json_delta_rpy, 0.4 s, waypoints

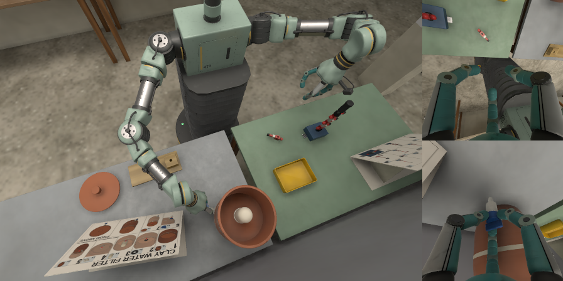R 660 -220 95, 22 31 -93, -18 95 27, 21, tips 0 -17 145, 16 9 147, -18 10 147. L 385 292 375, -4 -25 -97, 66 -74 16, 52, tips 0 34 147, 29 -17 147, -29 -17 146. Base. Camera 721 -236 1008, -36 14 -92, 30 95 3

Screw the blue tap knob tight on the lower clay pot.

{"right": {"position": {"x": 1.2, "y": 0.6, "z": -1.5}, "rotation": {"roll": 3.5, "pitch": 19.1, "yaw": -49.1}, "grip": 0.04, "thumb": {"thumb_x": 0.0, "thumb_y": 4.5, "thumb_z": -1.7}, "index": {"index_x": -12.5, "index_y": -1.2, "index_z": -5.4}, "middle": {"middle_x": 12.5, "middle_y": -10.4, "middle_z": -7.5}}, "left": {"position": {"x": 0.4, "y": 0.3, "z": -0.3}, "rotation": {"roll": -0.7, "pitch": 0.0, "yaw": 0.1}, "thumb": {"thumb_x": 0.0, "thumb_y": 0.1, "thumb_z": 0.0}, "index": {"index_x": 0.1, "index_y": 0.0, "index_z": -0.1}, "middle": {"middle_x": 0.4, "middle_y": 0.5, "middle_z": -0.1}}, "base": {"forward": 0.0, "left": 0.2, "turn_left": 0.0}}
